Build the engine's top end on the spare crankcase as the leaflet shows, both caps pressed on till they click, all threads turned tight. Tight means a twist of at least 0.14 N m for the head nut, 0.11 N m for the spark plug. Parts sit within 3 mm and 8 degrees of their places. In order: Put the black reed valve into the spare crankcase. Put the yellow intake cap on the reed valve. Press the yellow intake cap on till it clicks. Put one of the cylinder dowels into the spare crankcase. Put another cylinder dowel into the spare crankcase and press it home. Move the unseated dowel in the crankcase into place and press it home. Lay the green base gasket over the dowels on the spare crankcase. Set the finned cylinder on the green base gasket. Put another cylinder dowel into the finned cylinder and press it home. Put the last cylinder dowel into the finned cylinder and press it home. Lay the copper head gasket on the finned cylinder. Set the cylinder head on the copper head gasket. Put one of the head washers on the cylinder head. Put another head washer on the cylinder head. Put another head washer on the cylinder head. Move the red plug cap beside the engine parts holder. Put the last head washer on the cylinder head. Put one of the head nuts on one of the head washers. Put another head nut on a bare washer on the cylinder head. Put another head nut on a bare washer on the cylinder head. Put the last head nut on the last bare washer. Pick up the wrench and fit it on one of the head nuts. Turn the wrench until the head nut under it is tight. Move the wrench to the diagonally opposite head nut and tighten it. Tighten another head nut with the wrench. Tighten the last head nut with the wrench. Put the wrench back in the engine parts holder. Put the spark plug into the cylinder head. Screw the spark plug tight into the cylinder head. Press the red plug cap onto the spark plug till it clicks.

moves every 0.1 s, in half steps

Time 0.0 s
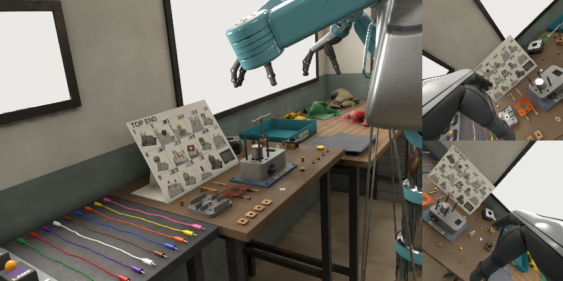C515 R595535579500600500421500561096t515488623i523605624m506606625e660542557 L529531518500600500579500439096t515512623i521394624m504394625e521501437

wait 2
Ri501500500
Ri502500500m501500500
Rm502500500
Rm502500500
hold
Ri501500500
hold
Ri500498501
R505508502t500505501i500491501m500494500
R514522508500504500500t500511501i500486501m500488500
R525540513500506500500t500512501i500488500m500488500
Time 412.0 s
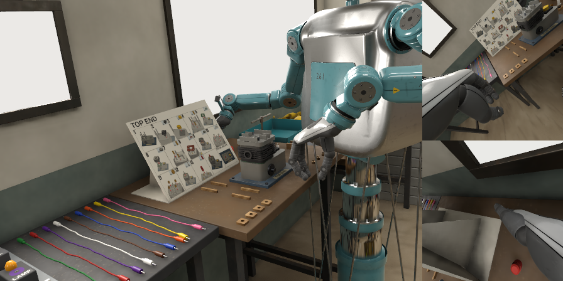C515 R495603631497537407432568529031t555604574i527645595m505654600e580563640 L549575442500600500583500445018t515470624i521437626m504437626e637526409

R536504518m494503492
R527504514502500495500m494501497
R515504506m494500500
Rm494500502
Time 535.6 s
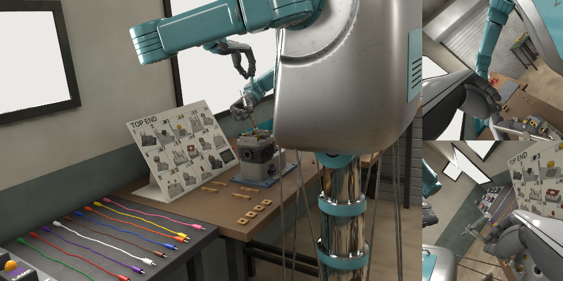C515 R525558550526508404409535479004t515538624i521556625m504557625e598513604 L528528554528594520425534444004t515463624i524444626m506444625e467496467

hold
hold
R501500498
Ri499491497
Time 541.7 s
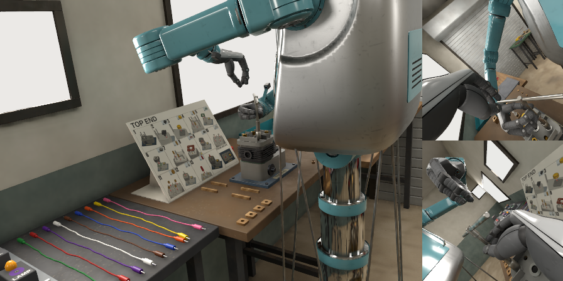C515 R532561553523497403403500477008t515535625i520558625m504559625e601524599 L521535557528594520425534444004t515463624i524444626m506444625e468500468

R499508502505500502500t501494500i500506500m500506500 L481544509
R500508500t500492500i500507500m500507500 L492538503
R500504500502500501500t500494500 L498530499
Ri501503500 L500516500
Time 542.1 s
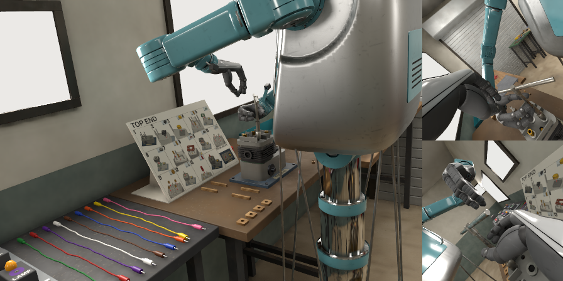C515 R532562553524500403403500476022t515528625i520565625m504565625e601524599 L519542558528594520425534444004t515463624i524444626m506444625e470505468

hold
hold
hold
L504510502
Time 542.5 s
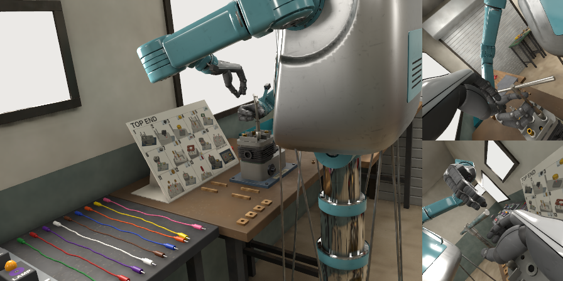C515 R532562554523500403403500477023t515528625i521566625m504566625e601524599 L519543558528594521425534444004t515463624i524444626m506444625e470506468

L507520505
L511524509e506504511
L518520514e508502517
L528514521
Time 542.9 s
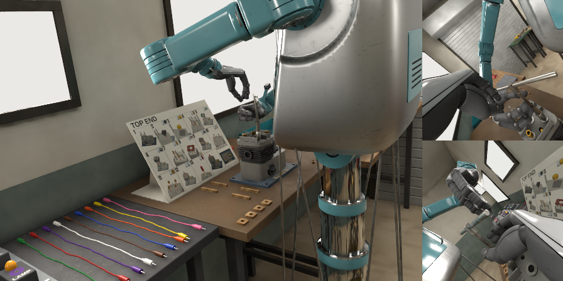C515 R532562554523500403403500477023t515528625i521566625m504566625e601524599 L522547560528594520425534444004t515463624i524444626m506444625e471507470

L541510525
L565506516
L586502499
L584498467e494482504
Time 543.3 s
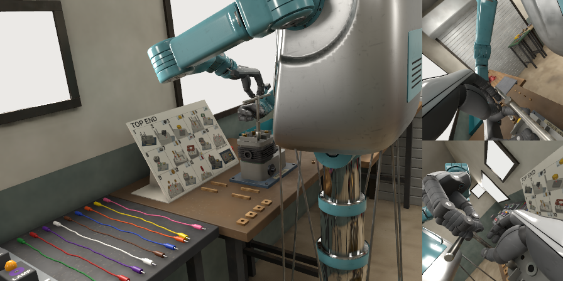C515 R532562554523500403403500477023t515528625i521566625m504566625e601524599 L537548562527594520425534444004t515463624i524444626m506444625e474507476

L565498437
L529500414
L497500409
L458500422
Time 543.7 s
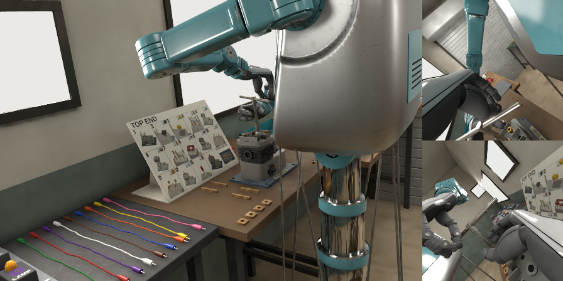C515 R532562554523500403403500477023t515528625i521566625m504566625e601524599 L541548545527594521425534444004t515463624i524444626m506444625e469504467

L429502442
R500500500 L412502481e488504442
L411502518t501500501
L427500555
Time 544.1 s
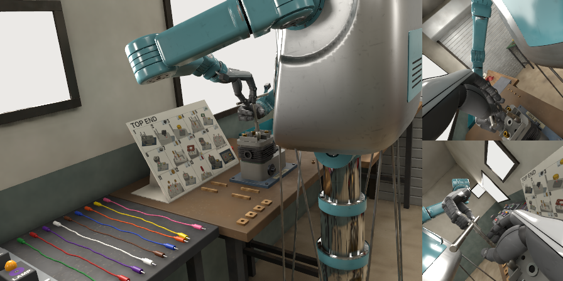C515 R532562553523500403403500477023t515528625i521566625m504566625e601524599 L523549543528594521425535444004t515463625i524444626m506444625e466505455

L454502578
L493500591m500500501
L529500587e529496587
L563500565
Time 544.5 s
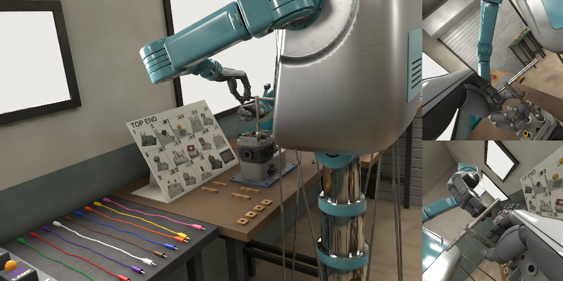C515 R532562554524500403403500476023t515528625i521566625m504566625e601524599 L524549561528594520425534444004t515463625i524444626m506444626e471507470

L583500535
L590500494
L581498459
L554500428e477472472
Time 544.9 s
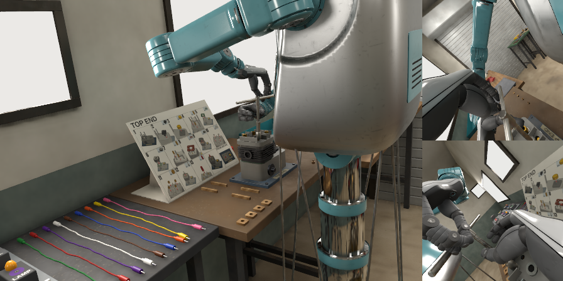C515 R532562554523500403403500477023t515528625i521566625m504566625e601524599 L541549558527594520425534444004t515463625i524444626m506444626e473504476

L522500411
L483502409
L451500424
L424500455
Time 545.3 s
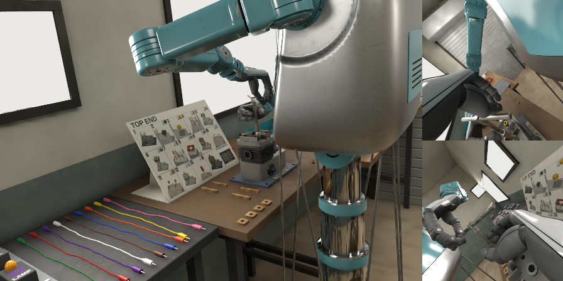C515 R532562553523500403403500477023t515528625i521566625m504566625e601524599 L536548541527594521425534444003t516462625i524444626m506444626e466501462

L410500491
L415502530e501512492
L433502562
L466500586t499500499m500500499
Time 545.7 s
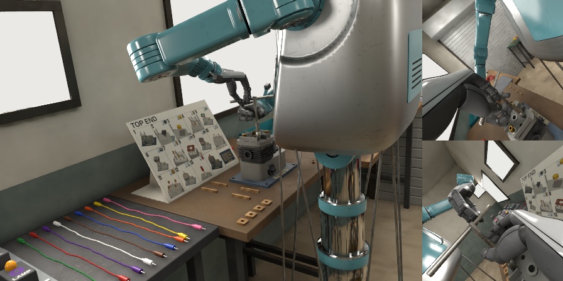C515 R532562553523500403403500477023t515528625i521566625m504566625e601524599 L520549549528594520425535444003t516463625i524444626m506444626e466504458

L501500592
L541500580
L571500558e528490569
L587500521
